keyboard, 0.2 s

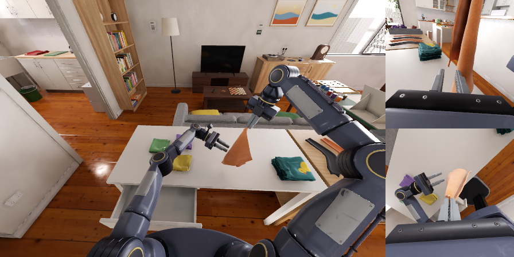R 258 374 444, -21 98 2, 65 15 -74, 2. L 201 600 499, 84 21 -50, -51 0 -86, 25. Base. Camera 1596, 0 66 75, 100 0 0

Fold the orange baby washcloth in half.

R> x2 L> d11 f2 s7 e1
